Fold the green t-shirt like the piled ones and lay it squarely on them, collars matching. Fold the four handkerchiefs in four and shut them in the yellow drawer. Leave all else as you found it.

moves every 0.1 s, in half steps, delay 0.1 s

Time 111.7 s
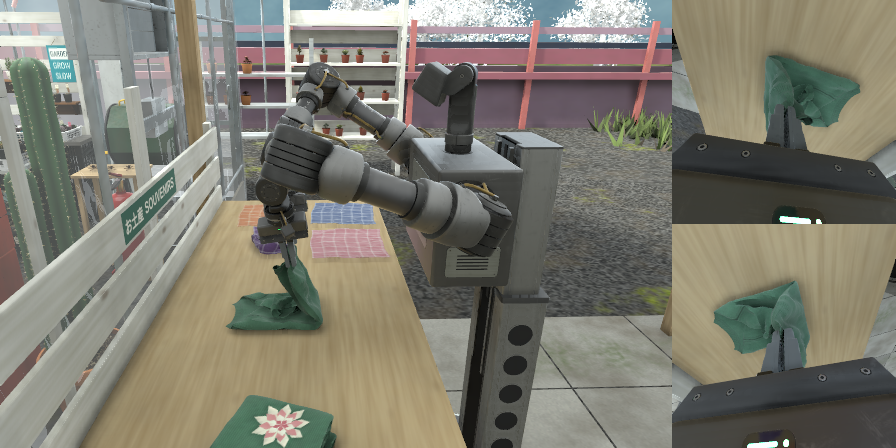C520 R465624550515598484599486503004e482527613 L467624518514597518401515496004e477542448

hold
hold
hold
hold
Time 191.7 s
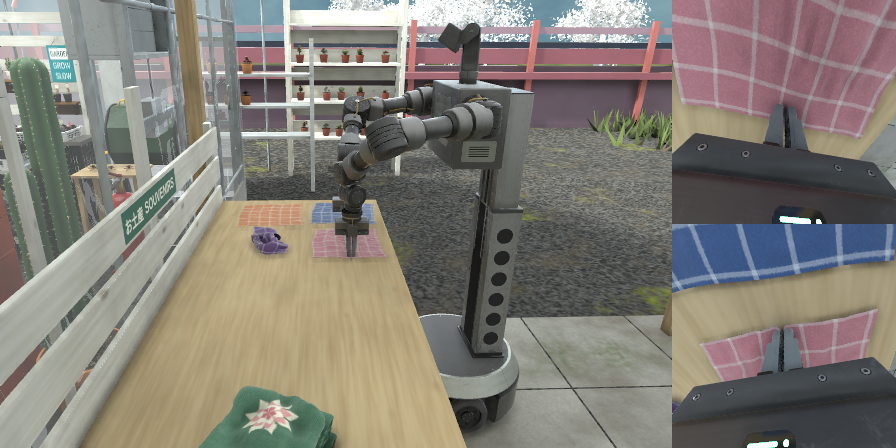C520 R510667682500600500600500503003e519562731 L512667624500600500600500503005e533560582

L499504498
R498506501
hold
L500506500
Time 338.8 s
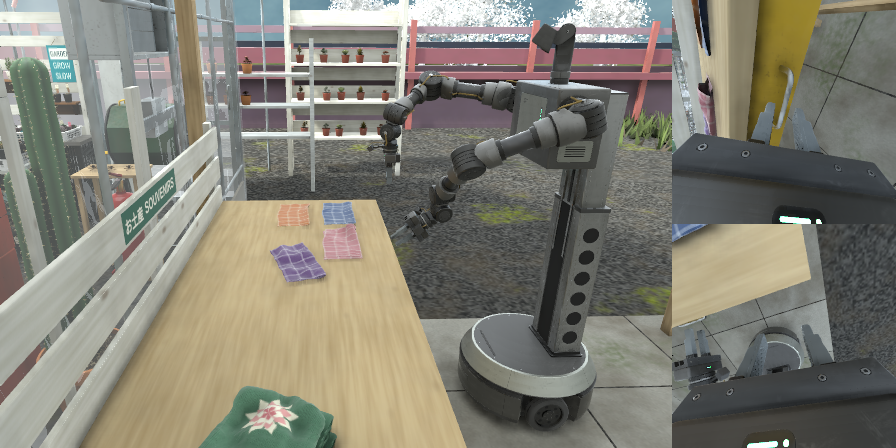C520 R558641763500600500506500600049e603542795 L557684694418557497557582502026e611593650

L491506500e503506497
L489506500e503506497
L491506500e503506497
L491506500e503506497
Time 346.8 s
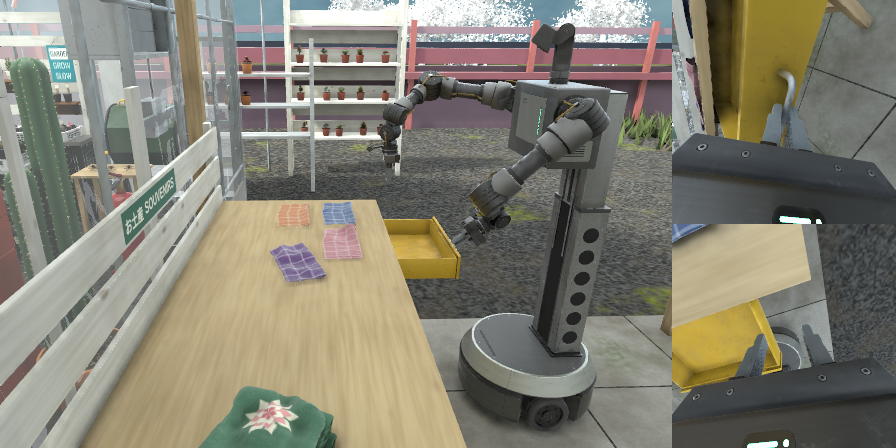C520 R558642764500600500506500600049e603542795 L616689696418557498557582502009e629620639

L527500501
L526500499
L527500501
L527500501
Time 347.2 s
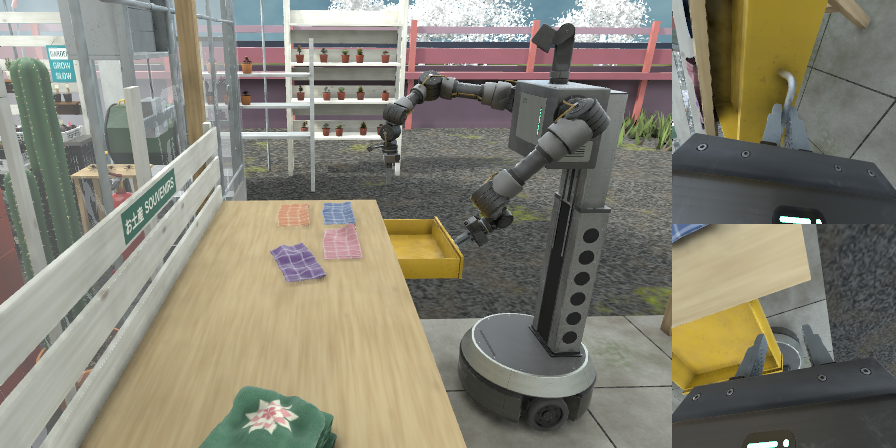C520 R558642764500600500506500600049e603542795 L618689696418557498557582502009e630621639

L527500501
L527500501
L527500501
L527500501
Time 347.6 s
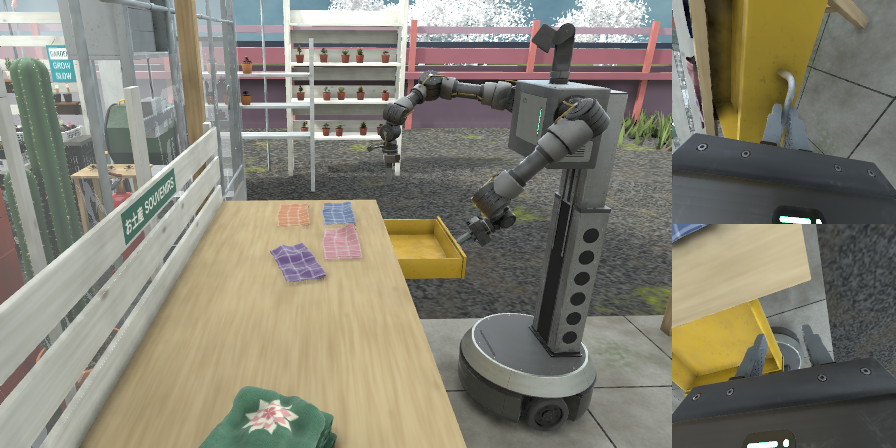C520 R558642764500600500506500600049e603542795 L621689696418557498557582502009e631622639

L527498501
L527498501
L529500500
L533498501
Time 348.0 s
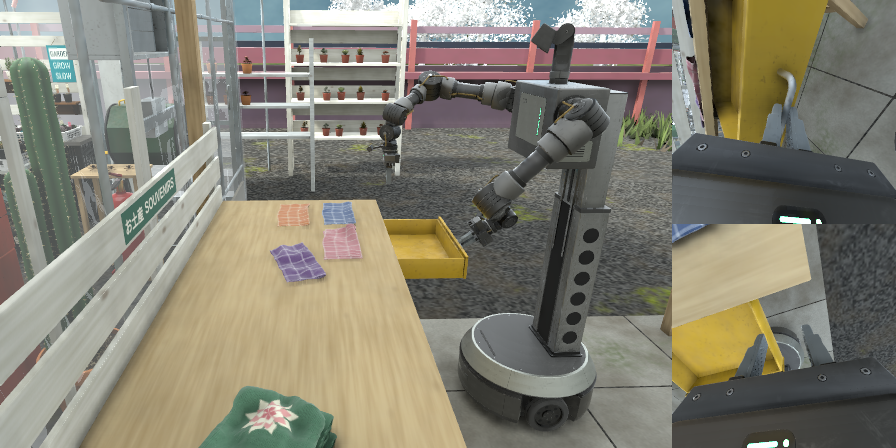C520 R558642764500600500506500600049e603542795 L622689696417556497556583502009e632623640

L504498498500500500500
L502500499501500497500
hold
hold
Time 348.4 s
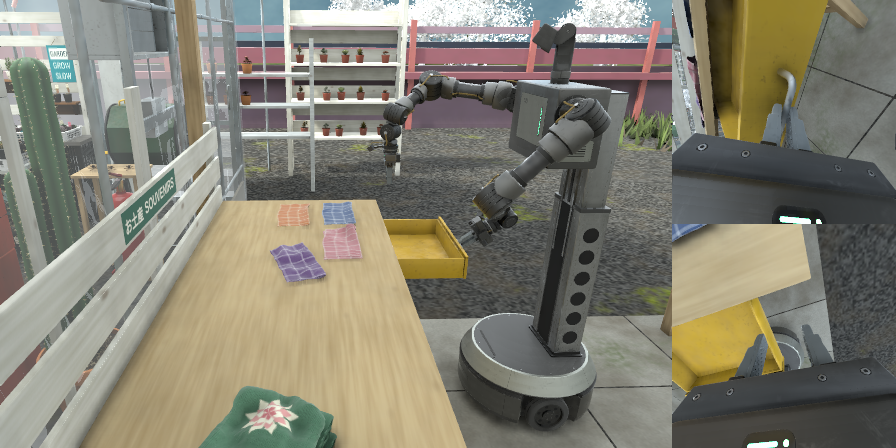C520 R559641763500600500505500600049e603542795 L622689696418557497557582502009e632623640

hold
hold
L503500501499502498517
hold
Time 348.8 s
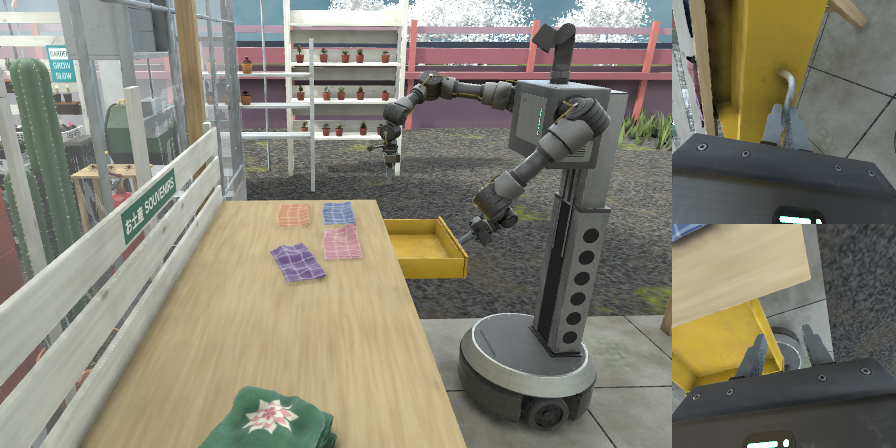C520 R558641764500600500506500600049e603542795 L622689696418557498557582502009e632623639

hold
hold
L502500499
L506496499
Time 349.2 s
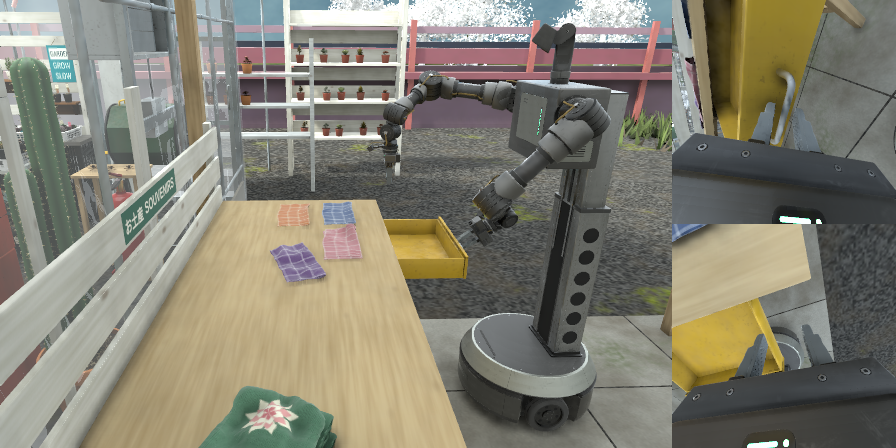C520 R558641763500600500506500600049e603542795 L622689696418557498557582502026e632623639

L513492501
L524490500
L530482500500500500503
L519458498
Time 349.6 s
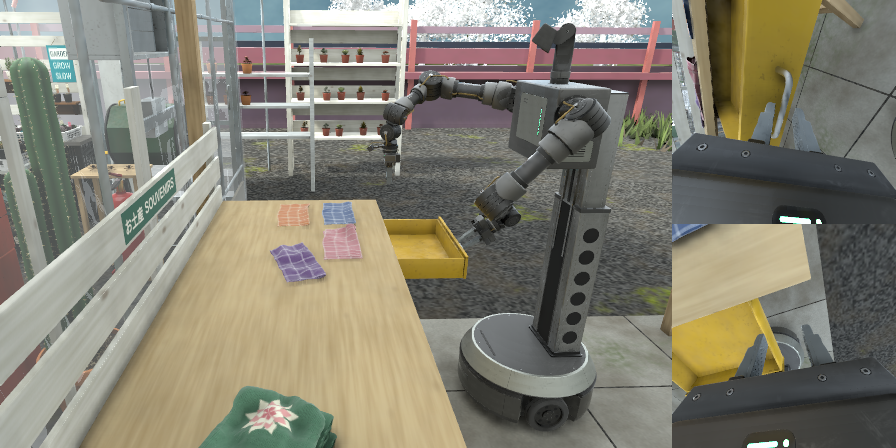C520 R558641763500600500506500600049e603542795 L626687696418558498557582501026e634625638

R499500498500498500500 L500436496500500500505
R498500496 L482426493
R498500495 L467424491500500500503
R498500495 L458428488e481484458
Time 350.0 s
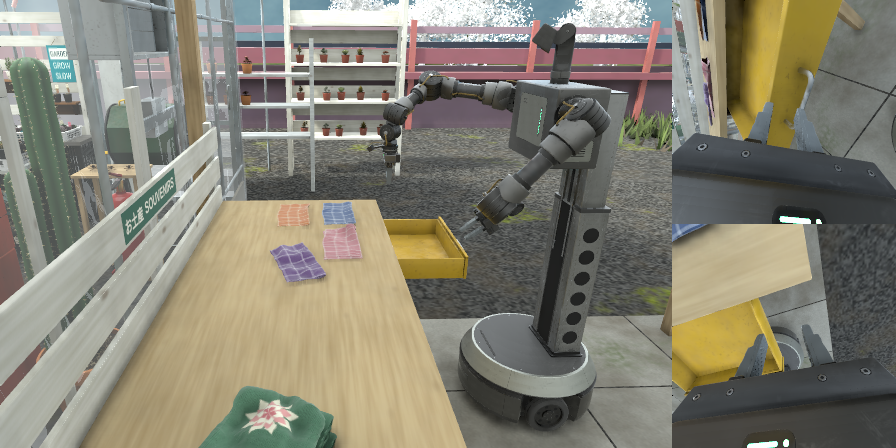C520 R558641763500600500505500600049e603542794 L624672695419558498558581501034e633625631

R497500493500498500500 L450436485501498497500e480480456
R498502490 L437452482504496494500
R498502490 L427470480507494490504
R500502489 L422482478509494491500
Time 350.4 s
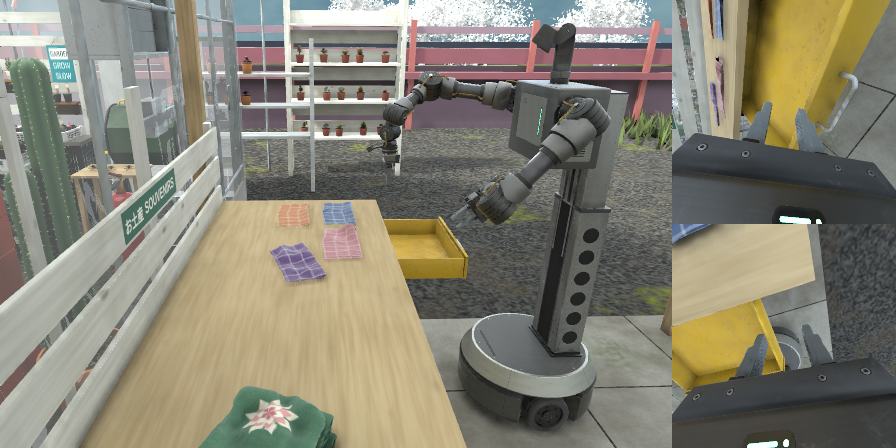C520 R557642761500600500504500600049e602543793 L612662691421562497562579505038e630621621

R499502487500498500500 L422486478509494491500
R499502487 L422490478507494492500
R497502488 L424492477507494492503
R497504488 L423492475507494492500
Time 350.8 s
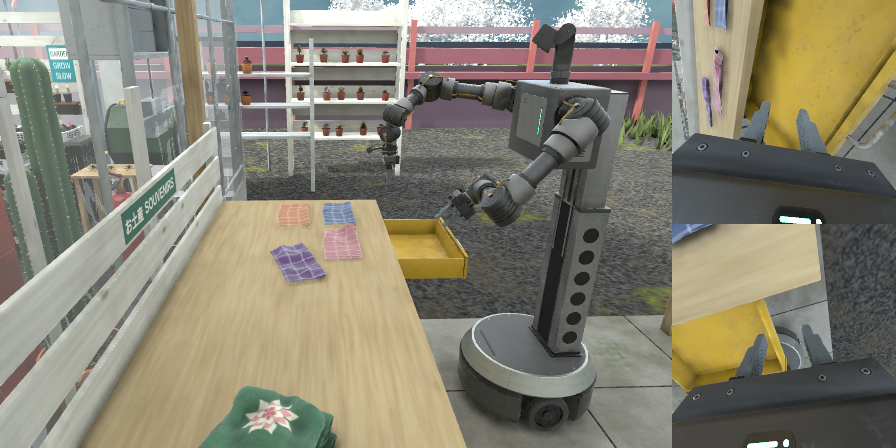C520 R557642759500600500503500600049e601543791 L596660686426567498566574512041e631619612

R498504486 L423490475507494490500
R497504484 L428488475509492490500
R497504484501498502500 L433486473510490489500
R497504484 L444486473513484485500e559554533
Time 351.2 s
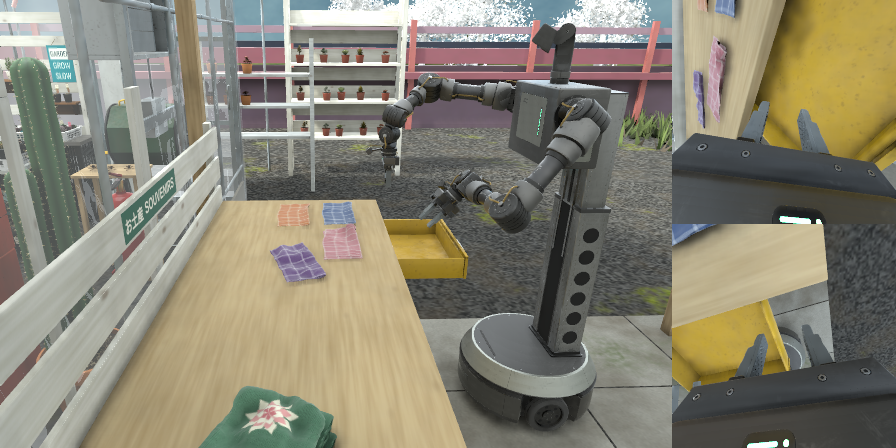C520 R556643756500600500502500600049e600544788 L580658681431573498571568521041e639625609

R497502484 L455488472514478483503e560558561
R497502484 L460488474516474482500e550548578
R495504485 L462488473516474482504e533532588
R494506481500498500500 L462488473515474480500e516518594
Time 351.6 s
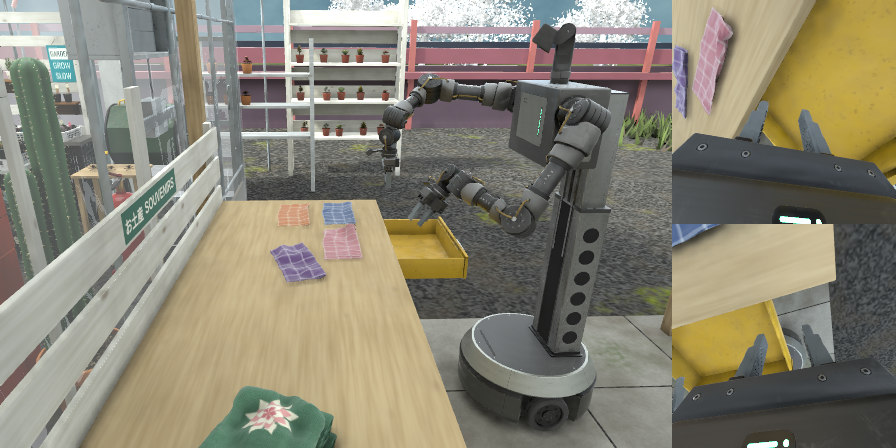C520 R556644752500600500502500600049e599545785 L571656675442581496574555540045e649636624

R495506480 L464488472513474481500e500504592
R497506479 L466488473513474481500e487492585
R495504480 L470488476516476482500e479482575
R495504480 L473488479516476482503e473476562
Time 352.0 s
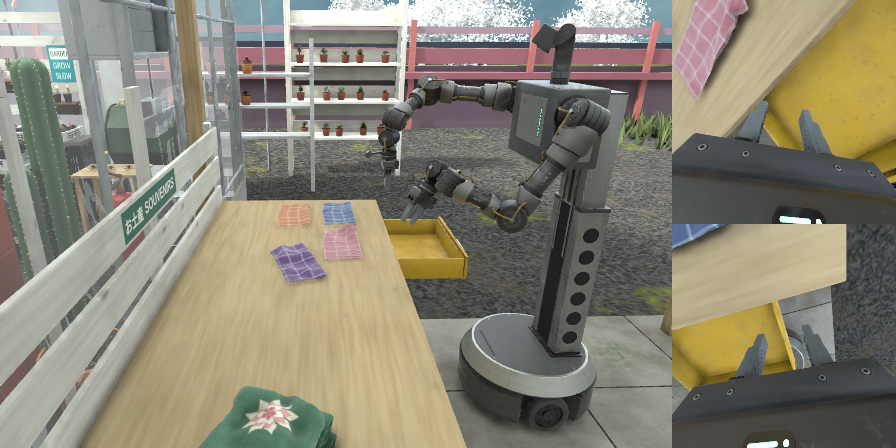C520 R555645748500600500501500600049e598546781 L564654669455589496572539558045e648635641

R495506480 L475490478515474480500e469472549
R495506480500498500500 L478492479513474481500e466470537
R496504482 L481494482512474482500e466472526
R497504484 L484496483509470485500e468476512
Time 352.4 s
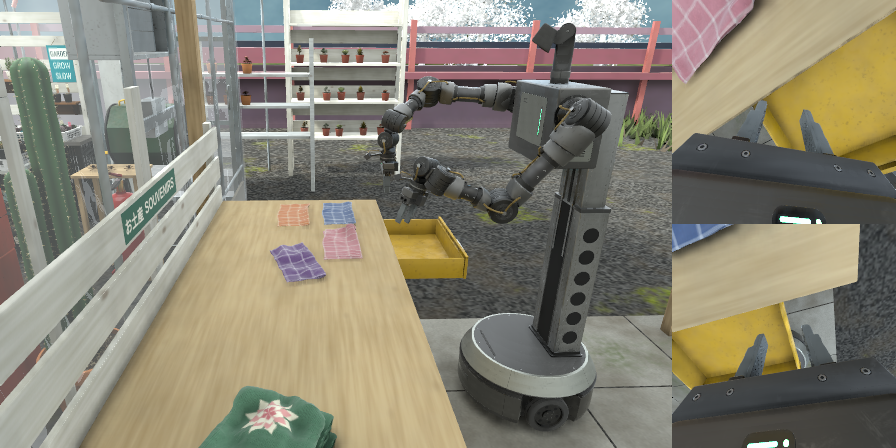C520 R554646744500600500500500600049e598547777 L559652665468595499564523573048e641629650

R496504486 L486496482505468487500
R495504485500498500500 L486496482503468488500
R497506484 L486496482505468487500
R498506486 L486496484505468487500
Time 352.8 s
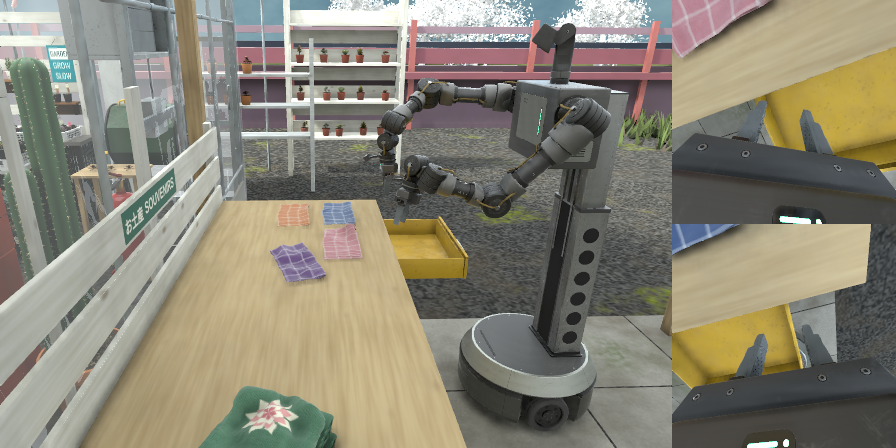C520 R553647741500600500499500600049e597549774 L556652661478597496547514587048e635624649

R498506486500498500500 L489498485505468487500
R498504486 L490498487505468487500
R498506486 L490498487506468489500
R496504486 L492498486506470489500
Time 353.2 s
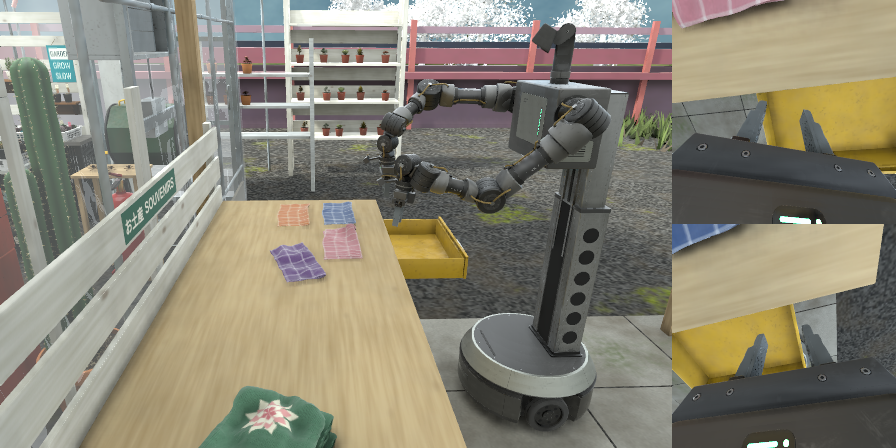C520 R552648738500600500498500600049e597550771 L554651659488599496527507596048e630620648

R497506484500498500500 L493498485505468487503
R497506484 L494498487505468487500
R498506486 L496498491505470487500
R498504490 L499498494504476489500
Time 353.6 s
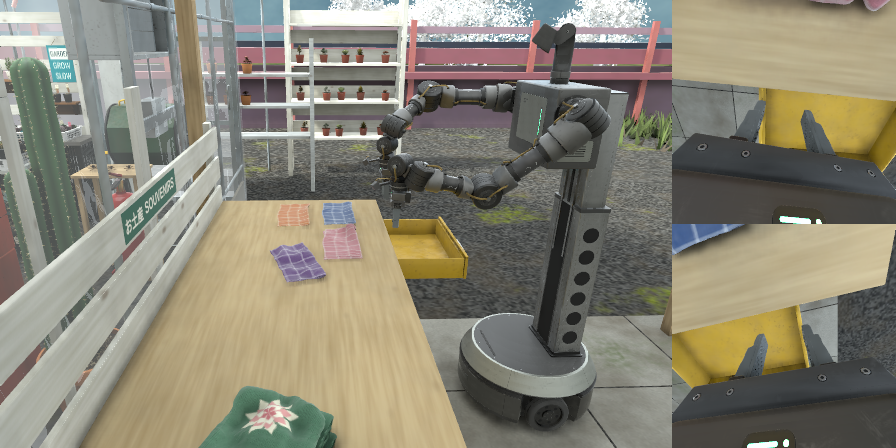C520 R552650735500600500497500600049e596551767 L553651656498600499505501600051e626616647

R499502494 L498498496502484495500
L501500497501492497500
hold
R500500500
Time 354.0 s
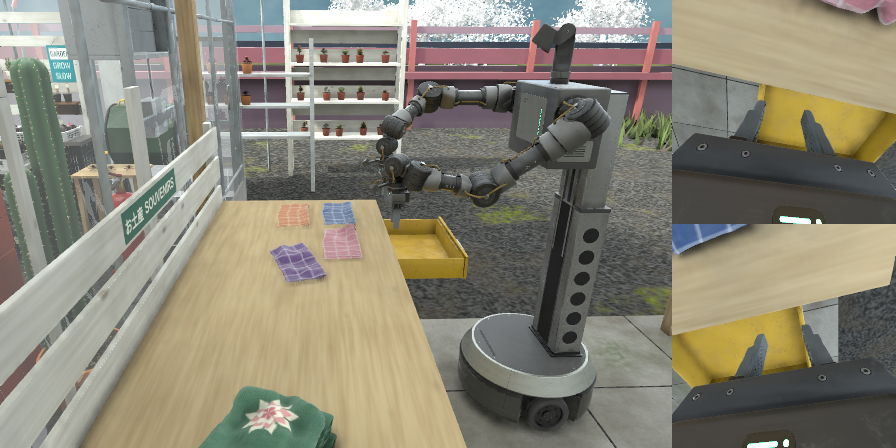C520 R551650734500600500497500600049e596552766 L553651655501600500497500600051e625615647

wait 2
B505500500
B515500500
R497502499 B529500501
B542500503
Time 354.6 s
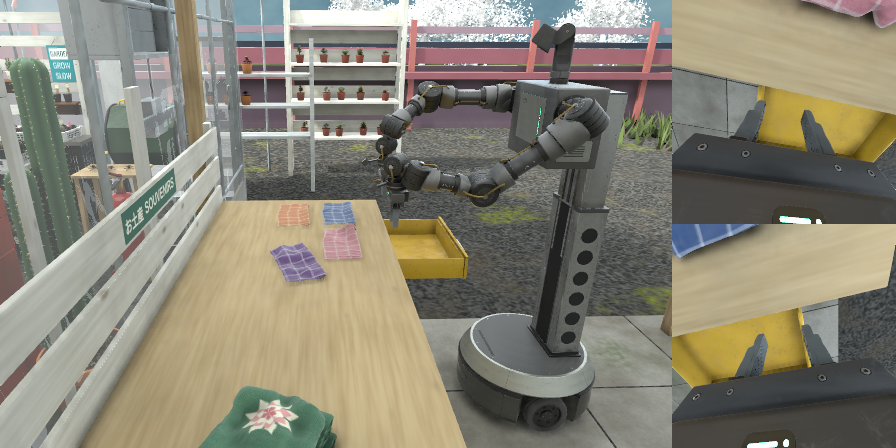C520 R548649735499600500498500600049e591552767 L549650656501600500498500600051e618615647

B551500504
B556501503
B558501503
B556500501
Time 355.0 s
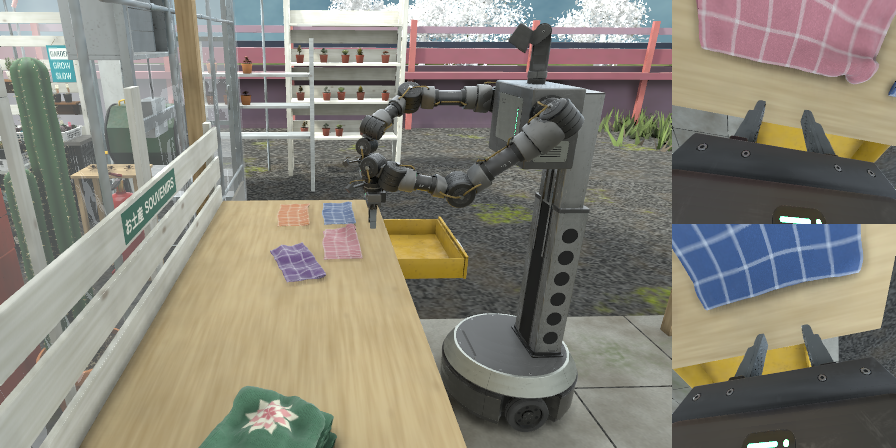C520 R524650733500600500497500600049e566552765 L526651654501600500497500600051e595615646

B551500499
L501498502 B542500500
B531500501
B517500500
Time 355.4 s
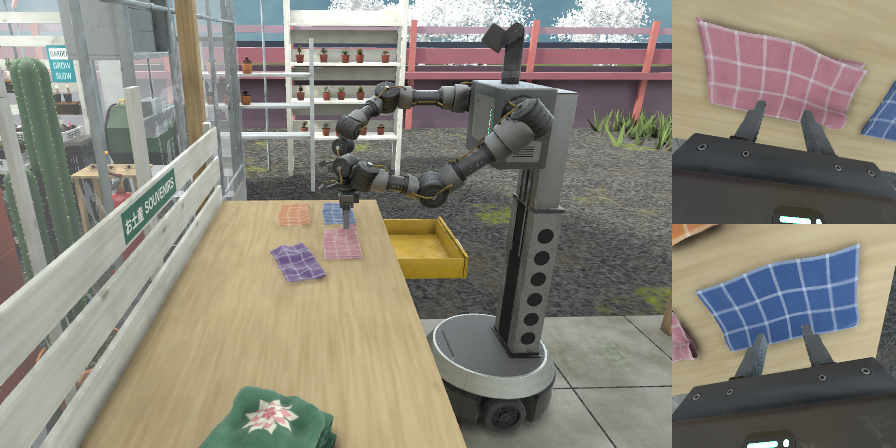C520 R503651733500600500497500600049e548552765 L504652654502600500498500600051e576615645

hold
hold
hold
hold
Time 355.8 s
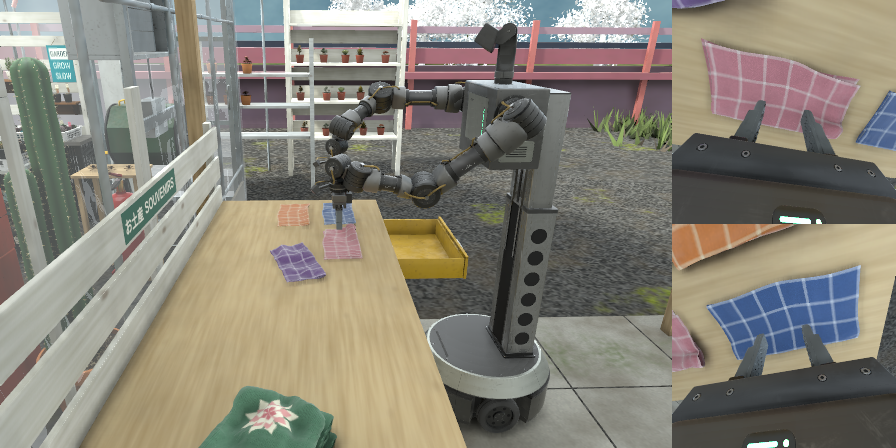C520 R502650732500600500497500600049e546552764 L503651653501600500497500600051e575615645

hold
hold
hold
hold
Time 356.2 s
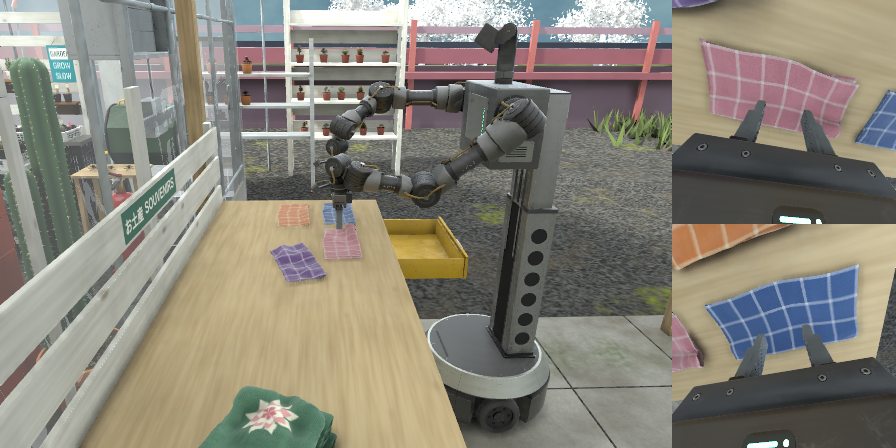C520 R501650732500600500497500600049e546552765 L502651653501600500498500600051e575615645

R503506501 L502506499
R501518502 L502516499
R502530504 L504526498
R503534503 L505532498501500502500
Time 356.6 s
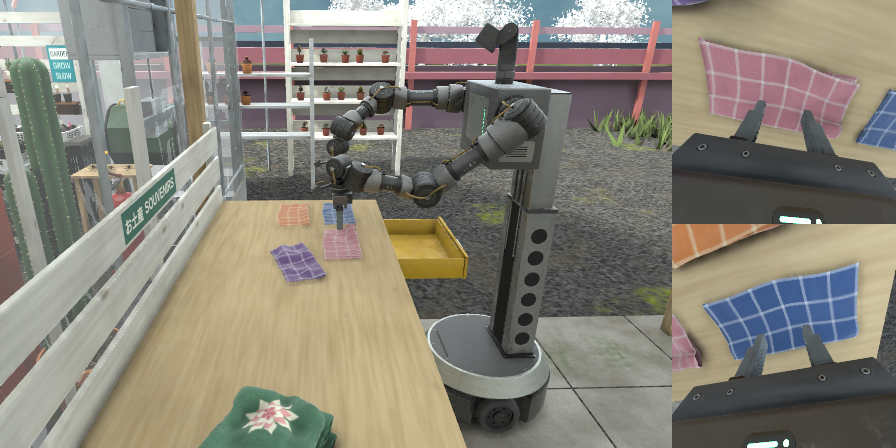C520 R502653733500600500497500600049e546554765 L503653653501600500498500600051e576616644

R503536503 L505534498
R503538503 L505534496499498503500
R501538502 L501536497
R500538500 L502538499
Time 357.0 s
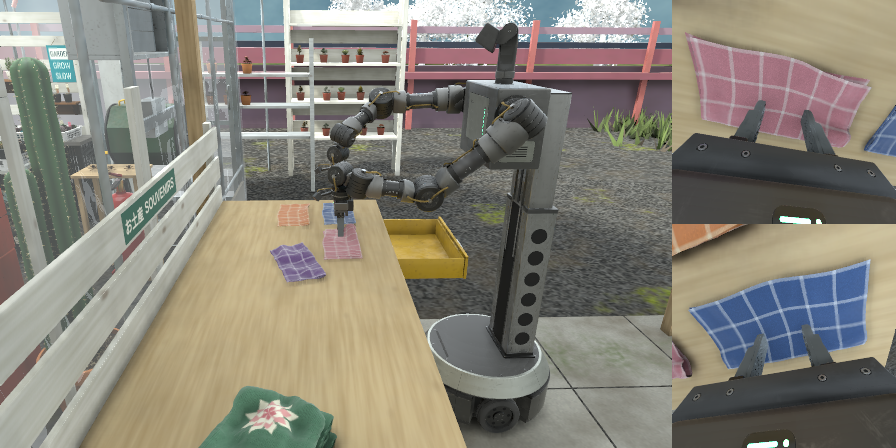C520 R502660733500600500497500600049e547560763 L504660653500600500497500600051e578618642

R500530500 L500530500
R502522499 L500522500
R500510500 L500510500
hold
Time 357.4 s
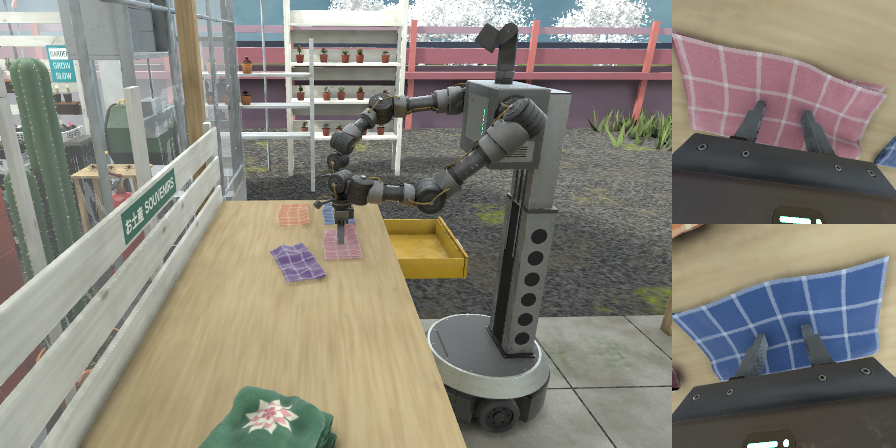C520 R502666733500600500497500600049e547564762 L504666653500600500497500600051e578619641

L500500500
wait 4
L499498498
hold
hold
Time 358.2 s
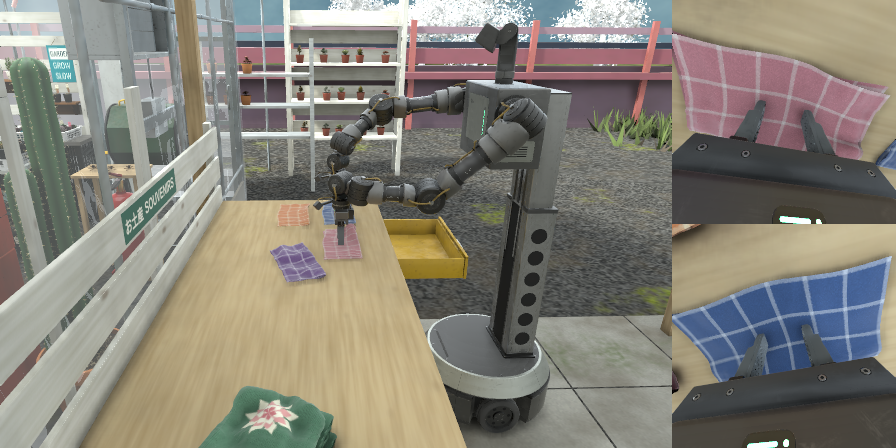C520 R502666733500600500497500600049e547564762 L504666653500600500497500600051e578619641

hold
R500502500
R500504500 L502504499
R502506499 L500506500
R502508499 L500508500
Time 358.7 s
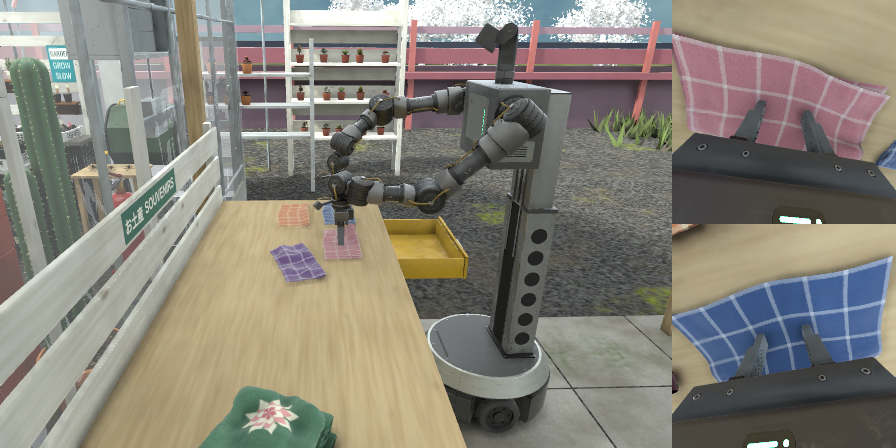C520 R502667733500600500497500600049e547564762 L504667653500600500497500600051e578619640

R500508500 L500506500
R500508500 L503508501
L500508500500500500497
L500510500499500498496
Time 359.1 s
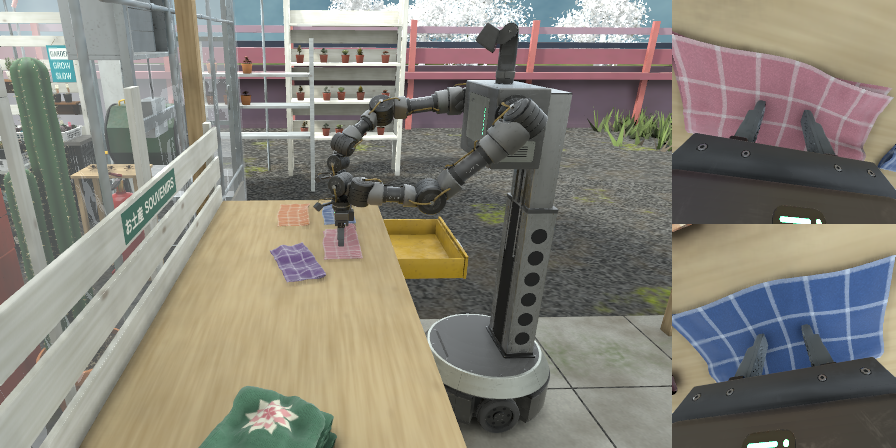C520 R502667733500600500497500600049e547565762 L504667653499600500497500600051e578619640

L500510500501500497509
hold
R500508500500500500494 L500508500500500500496
hold
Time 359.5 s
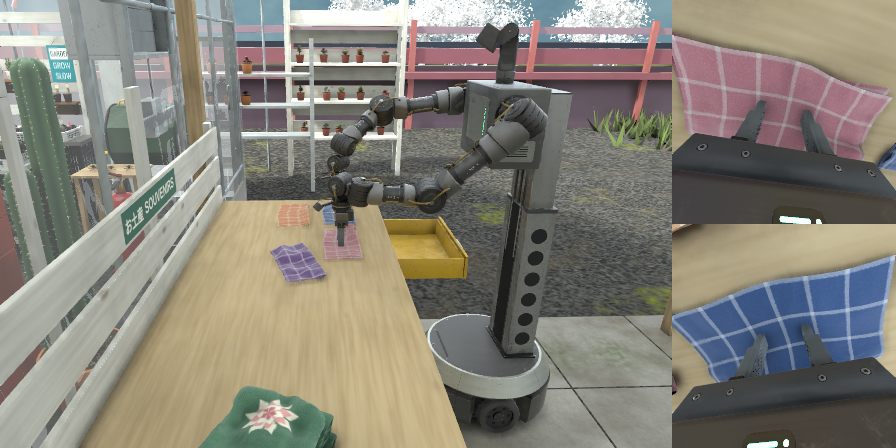C520 R502667733499600500497500600049e547565762 L504667653500600500497500600050e578619640

hold
hold
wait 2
R500506500500500500493 L500508500499500498493
R500508500
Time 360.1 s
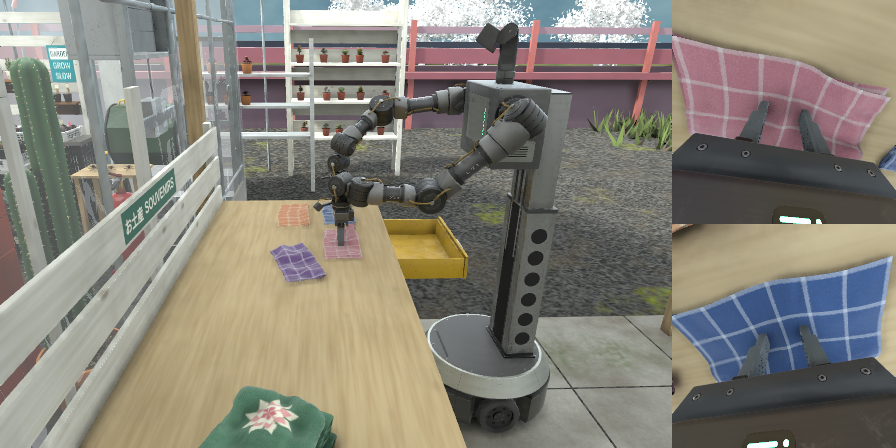C520 R502667733499600500497500600038e547565762 L504667653499600500497500600038e578619640

R498508501499500498497 L500510500500500500497
L500508500
R500508500500500500495 L500508500500500500495
hold
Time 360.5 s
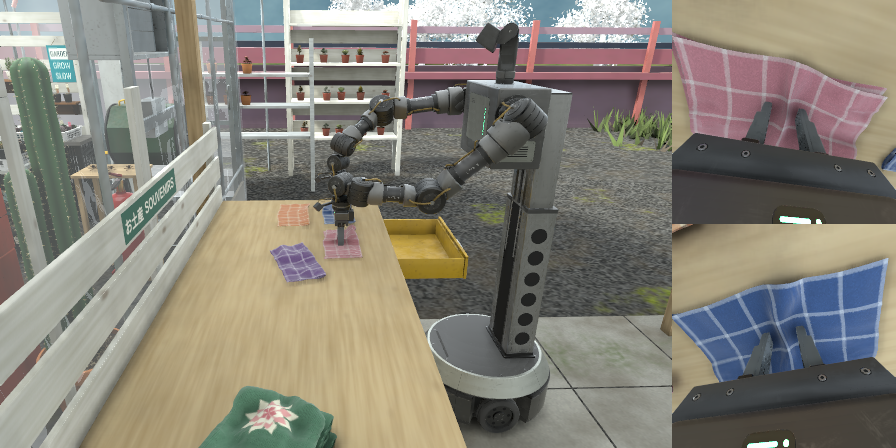C520 R502667733500600500497500600030e547565762 L504667653499600500497500600030e578619640

R500508500500500500497 L500508500499500498497
hold
R500508500499498498495 L500510500500500500495
hold
